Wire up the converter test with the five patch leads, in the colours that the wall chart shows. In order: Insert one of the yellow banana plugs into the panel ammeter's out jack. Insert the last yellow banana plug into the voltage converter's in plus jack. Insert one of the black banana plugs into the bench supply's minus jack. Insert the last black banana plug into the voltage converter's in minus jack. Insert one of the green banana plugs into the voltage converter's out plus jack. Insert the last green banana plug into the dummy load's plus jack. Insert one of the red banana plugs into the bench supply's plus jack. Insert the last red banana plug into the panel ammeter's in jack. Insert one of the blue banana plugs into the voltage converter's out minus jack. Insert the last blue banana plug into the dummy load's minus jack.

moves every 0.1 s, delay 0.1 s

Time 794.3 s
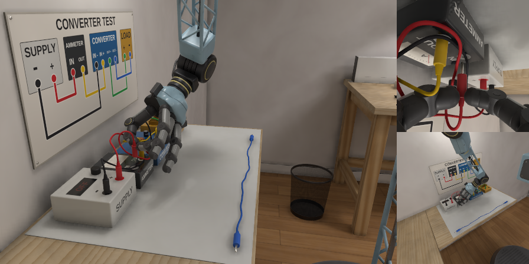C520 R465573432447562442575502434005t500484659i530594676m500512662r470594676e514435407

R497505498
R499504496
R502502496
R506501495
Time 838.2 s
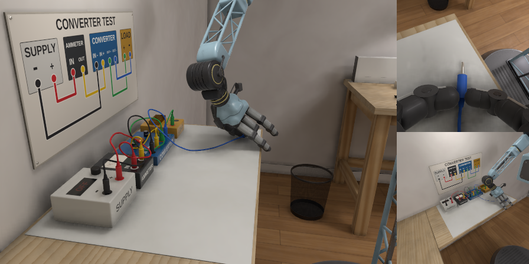C520 R542593507549578538572488432005t500483658i530595676m500512660r470596676e551460553

R494471501506486508500e490473496
R490468502505482512500t500507496m500490494e492465498
R487466505502480515500e499458503
R483465507498479517500e510454510
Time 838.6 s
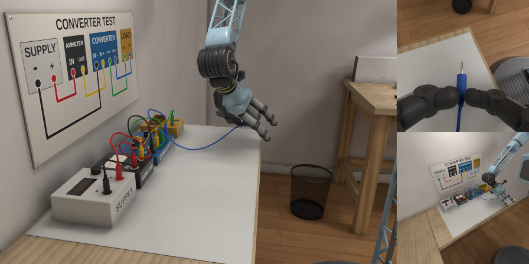C520 R539582507532580551584501446005t500483658i530595676m500512661r470595676e548449552

R479466509493480518500
R476468511489482519500m500489493
R474471512486484519500t500509495m500487492
R472474513483487519500t500510494m500485490e560454531
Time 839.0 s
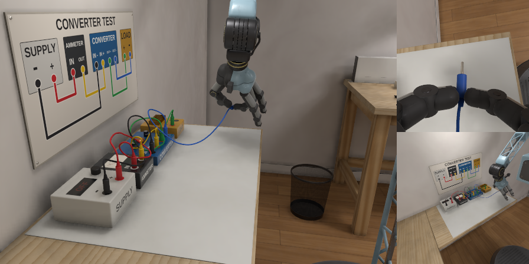C520 R530569511497587549593520469005t500483658i530595676m500512661r470595676e556430559

R470476514480489519500t500511493m500483489e559450523
R469478515479493518500t500513492m500481487e560455521
R470480515478496516500t500514492m500479486e566474522
R469482516476499515500e569491523
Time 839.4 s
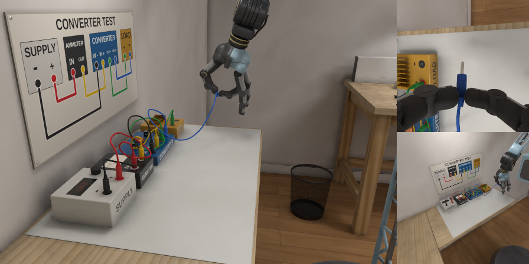C520 R519560514472592528591535476005t500483658i530595676m500512660r470595676e578412568

R467484517474501514500t500514491e565502521
R465487518473504512500e552509516
R462490518473506510500e535511511
R461495518472508508500e516511506
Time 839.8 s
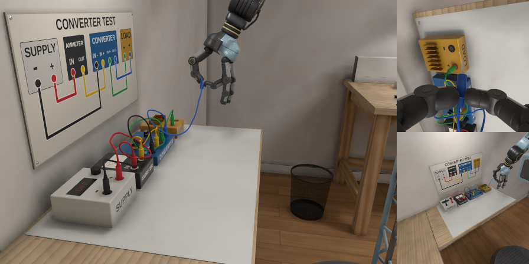C520 R505553520453588496582542461005t500484659i530595676m500512660r470595676e600410575

R460502518472509506500e497511502
R464513516472510504500
R471525511472510503500e475526499
R480533507473510501500
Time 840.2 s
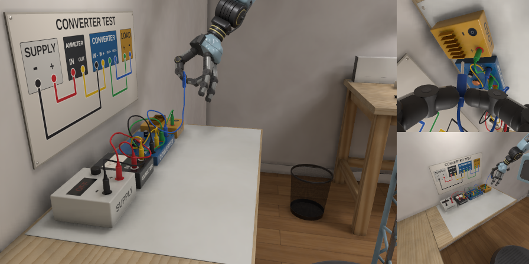C520 R490553526444578471573529438005t500484659i530595676m500512660r470595676e600413576

R490535504476509500500
R494532503481507499500
R498528501487505499500
R499522500492503500500
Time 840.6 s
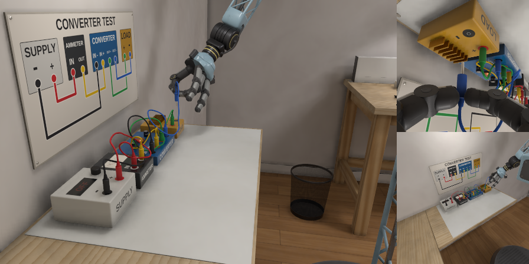C520 R485566527439565454565506424005t500484659i530595676m500512660r470595676e591426575

R500516500t500513492m500480487r500499500
R500510500499501500500t500510494i500498501m500485491r500498501
R499505500t500506496m500490494r500498501
Rr500499500
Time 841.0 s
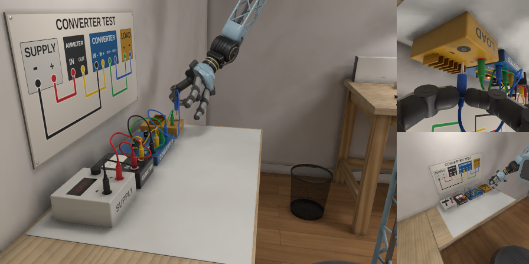C520 R485572527438561451563500422005t500484659i530595676m500512661r470594676e589433575

Ri500500501
Ri500501500r500501499
hold
R500502500499500500500
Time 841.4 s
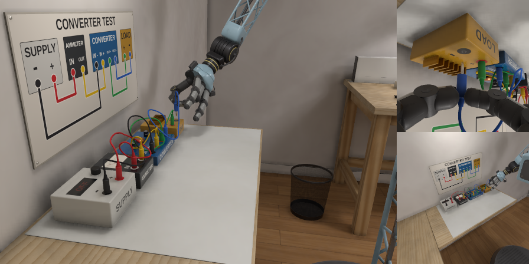C520 R484573527438562451562500422005t500483658i530594677m500512661r470593676e589434575

R500504500499500501500
R500506500498500502500
R500506499
R501506499499500501500
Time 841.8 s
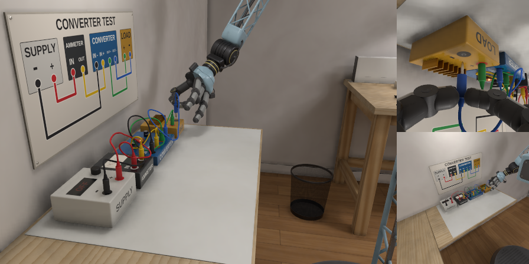C520 R484575527437560450562500422005t500483658i530594677m500512661r470593676e589436576

R500505500
R500505500
R500504500
R500504499
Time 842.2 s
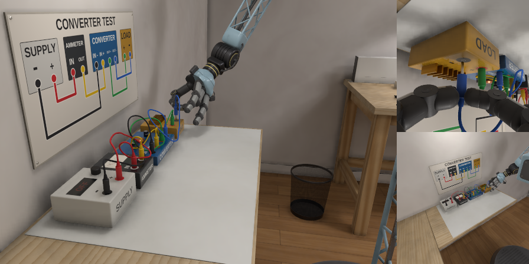C520 R484577527437559450562500422005t500483658i530594677m500512661r470593676e590439576

R500504499
hold
R500501500
hold
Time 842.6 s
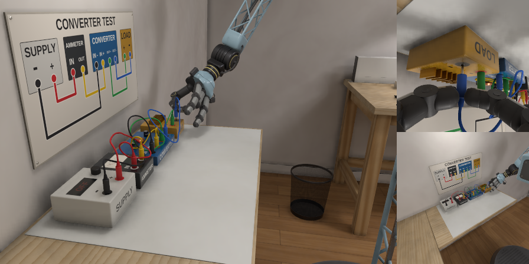C520 R484578527437559450562500422005t500483658i530594677m500512661r470593676e589440576

hold
R500501500t500508495m500488493r500501500
Rm500487492
R500502500
hold
R500502500t500509494m500486491
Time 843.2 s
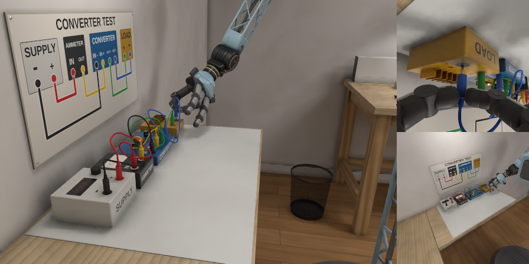C520 R484578527437559450562500422005t500483658i530594677m500512660r470595676e589440576

R500503500t500511493m500483489
R500504500t500513492m500480487
R500505500t500514491m500478485
R500505500t500516489m500476483
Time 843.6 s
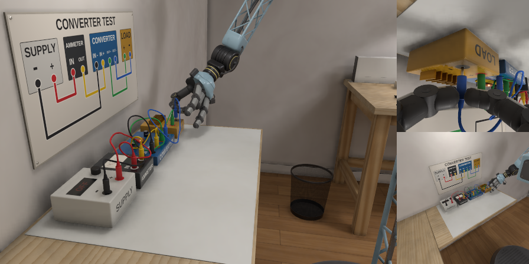C520 R484579527437559450562500422005t500483658i530594677m500512660r470595676e589441575

R500505500t500518488m500474481
R500506500
R500505500
hold
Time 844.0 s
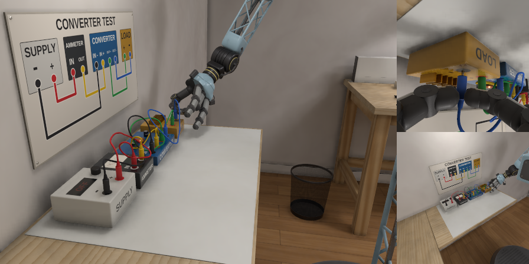C520 R484581527437559450562500422005t500483659i530594677m500512660r470595676e589442575

hold
R500501499t500514491m500480487
R500499499t500505497m500492496
R500499499499500500500t500499500m500500501
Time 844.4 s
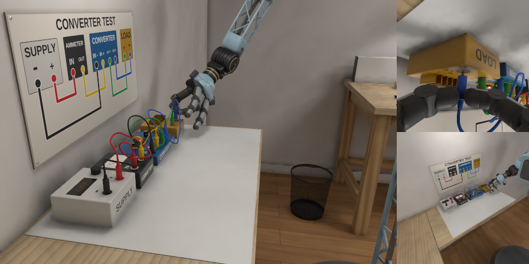C520 R484581527437559450562500422005t500483659i530594677m500511660r470595676e589442575

Rm500501500
R498500498t500499500
R496501497t500498500m500502500
R495501495t500496500i500511494m500505500r500511494
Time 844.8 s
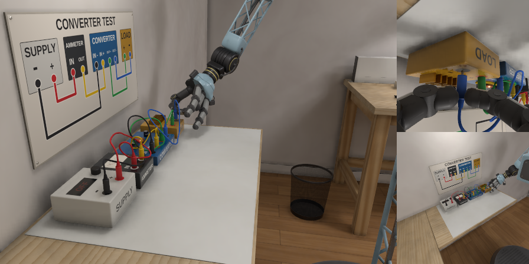C520 R484580527437559449562499422006t500483659i530594677m500512660r470595676e589442575

R495500495t500495500m500506500
R496500496m500505500
Ri500504498m500502500
Rt500501500i500509495r500509495
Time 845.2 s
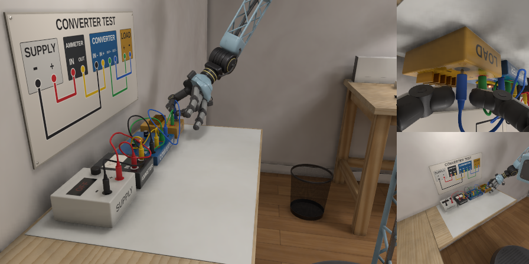C520 R482581525437559449562499422016t500478659i530604671m500518660r470604671e587443575

Rt500504500i500520486m500498500r500520486
Rt500507500m500495500
Rt500506499m500495500
Rt500500499m500495500
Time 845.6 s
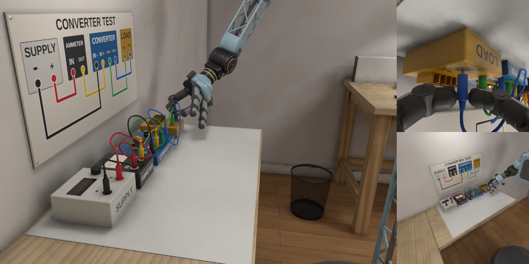C520 R482581525437559449562499422010t500482659i530623659m500516661r470623658e587443575

Rt500502497i500500499m500494496r500500501
Rt500509494i500495504m500484490r500494505
Rt500517490i500493506m500476483r500493506
Rt500517489i500492506m500474482r500490508
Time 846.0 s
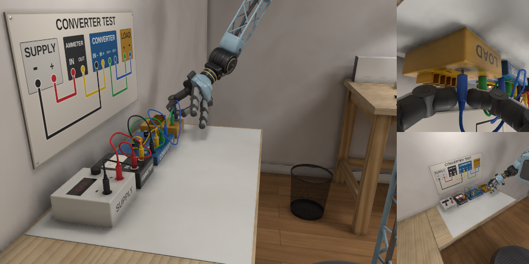C520 R482581525437559449562499422008t500482657i530622659m500513659r470623658e587443575

Rt500517490i500492506m500474482r500494504
Ri500492506m500473482r500496503
Ri500492505r500499501
R500500500i500492505r500501499
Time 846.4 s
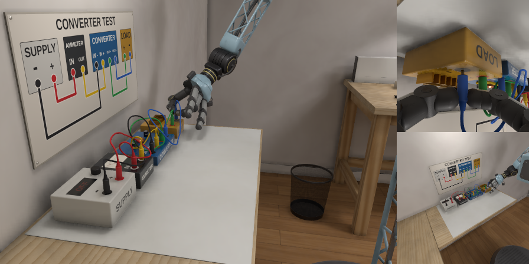C520 R482581525437559449562499422006t500484657i530611667m500513659r470608671e587443575

R500501500i500492505
R501502500i500492505r500499500
R501504500t500516491i500492504r500496502
R500506500i500494503r500494503
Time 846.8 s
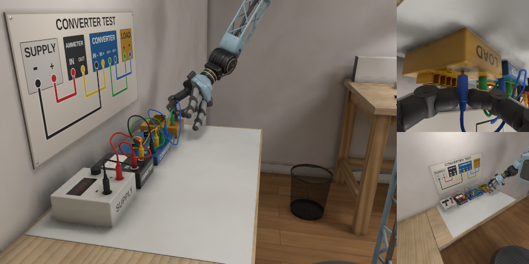C520 R482581525437559449562499422006t500484656i530603673m500513659r470608670e587444575

R500507500i500495502r500494504
R500508500i500496502r500494503
R501509501
R501510501
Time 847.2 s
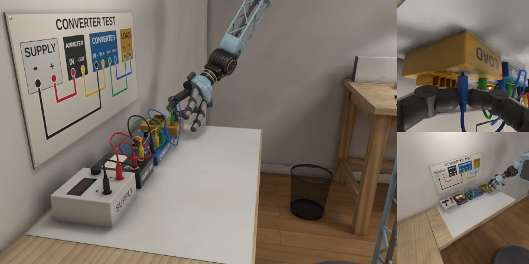C520 R482582525437558449562499422005t500485656i530595676m500513658r470600675e587444575

R501512501r500497501
R500513500
R500512500t500516491r500497501
hold
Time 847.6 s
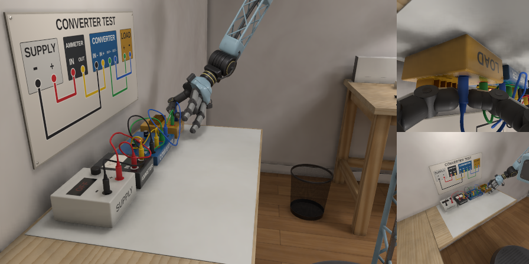C520 R482583525437559449562499422005t500485655i530594677m500513658r470596676e586445574

hold
R501505499e504506501
R501500499t500512494m500479488e506502502
R500499499t500504498m500492497
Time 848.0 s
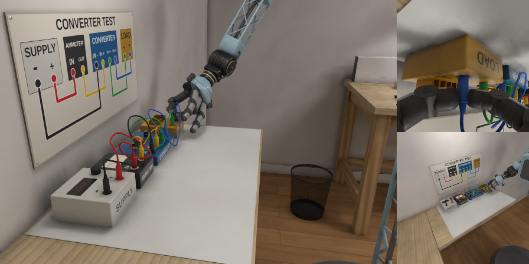C520 R482583525437559449562499422005t500484655i530594677m500513658r470595676e586445574

Rt500500499m500499500
Rt500500499m500500499
Rt500500499m500500499
Rt500500499
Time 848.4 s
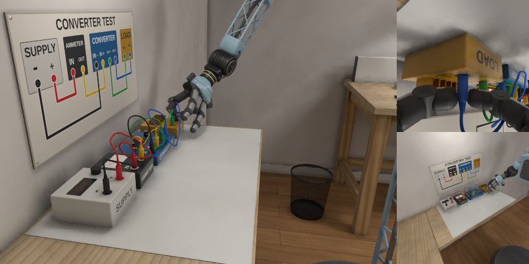C520 R482583525437559449562499422009t500482656i530594677m500515659r470595676e587445575

Rt500498500m500502500
Rt500497500
Rt500497500m500503500
Rm500501500
Rt500499501i500514493m500502501r500514493
Ri500519489m500502501r500517491
R501499500t500499502i500522486m500502501r500517490
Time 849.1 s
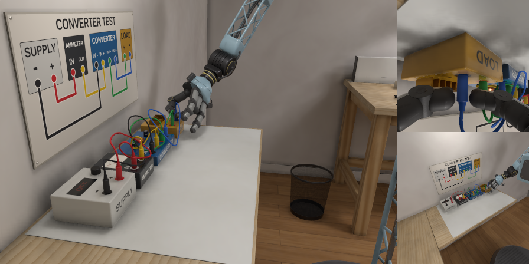C520 R482583525437559449562499422015t500479656i530595676m500518659r470595676e587446575

R504495503i500515489r500516489
R508489507t500499501i500511491m500501501r500513490
R515481511i500507494r500509493
R520475512m500501500
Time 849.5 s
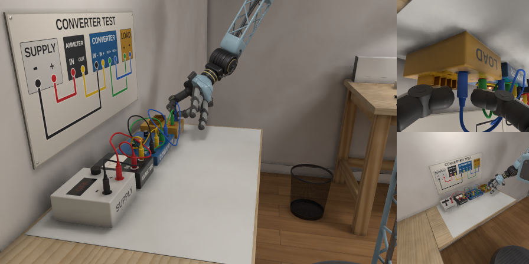C520 R483581526437559449562499422018t500478658i530620661m500519660r470621661e589443575

R526469512r500503497
R532464510t500499500m500502500
R536462507t500495500m500505500
R539462503t500492500m500508500
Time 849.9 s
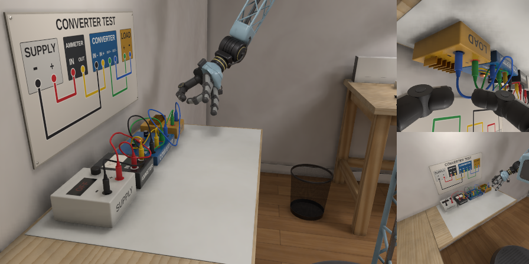C520 R491571530437559450562499421020t500477658i530624657m500520660r470624658e598430578

R540464499500499500500t500491500m500509500e535463501
R540467495m500506500
R537472494
R531476493
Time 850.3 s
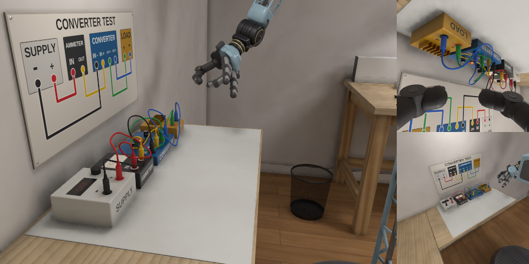C520 R507556531437559450562500421036t500470658i530624657m500529660r470625657e612415578

R524482494
R519487495
R514491496
R509494497
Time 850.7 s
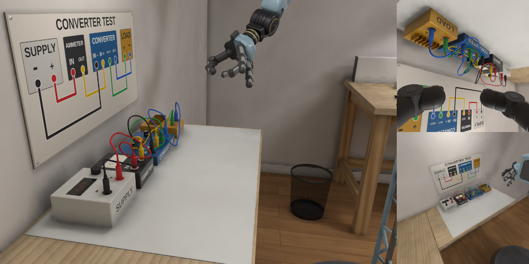C520 R520547529437559450562500422040t500468658i530624657m500530660r470625657e621407577

hold
hold
hold
R500500500
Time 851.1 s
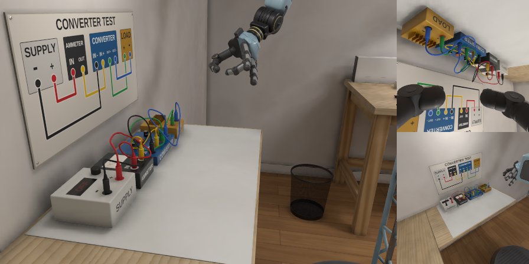C520 R522545528437559449562499422040t500467658i530624657m500530660r470625657e623405577

hold
hold
hold
hold
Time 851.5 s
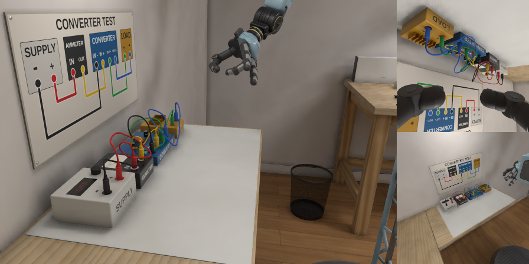C520 R522545528437559449562499422040t500467658i530624657m500530660r470625657e623405577

hold
hold
hold
hold
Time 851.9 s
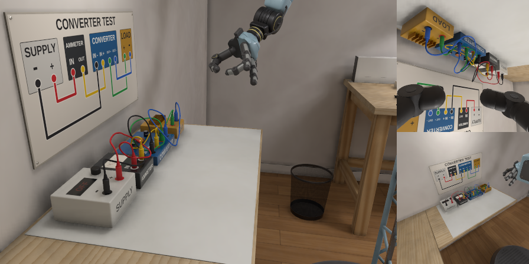C520 R522545528437559449562499422040t500467658i530624657m500530660r470625657e623405577

done
